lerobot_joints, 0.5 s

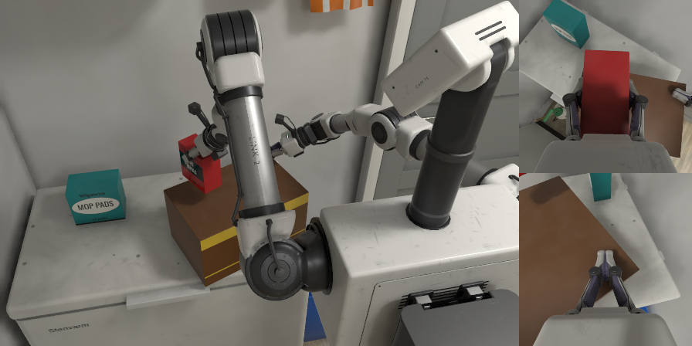R joints 93 -19 39 77 -50 68, 722 136 216, 17 83 -54, 98 -20 0, 0. L joints 143 3 119 -125 -26 -32, 601 338 352, 58 34 -74, 51 -86 0, 58. Torso joints 845. Camera -411 368 1116, 75 -15 -64, -19 -98 0
{"right_j1.pos": 92.8, "right_j2.pos": -18.5, "right_j3.pos": 38.7, "right_j4.pos": 76.6, "right_j5.pos": -49.6, "right_j6.pos": 67.9, "right_grip.pos": 0, "left_j1.pos": 143.1, "left_j2.pos": 3.3, "left_j3.pos": 119.5, "left_j4.pos": -125.1, "left_j5.pos": -25.8, "left_j6.pos": -32.1, "left_grip.pos": 60, "t1.pos": 845.0}

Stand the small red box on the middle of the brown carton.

{"right_j1.pos": 91.9, "right_j2.pos": -18.6, "right_j3.pos": 37.7, "right_j4.pos": 75.1, "right_j5.pos": -49.1, "right_j6.pos": 69.2, "right_grip.pos": 0, "left_j1.pos": 141.0, "left_j2.pos": -13.4, "left_j3.pos": 119.4, "left_j4.pos": -140.7, "left_j5.pos": -19.2, "left_j6.pos": -7.2, "left_grip.pos": 52, "t1.pos": 844.4}
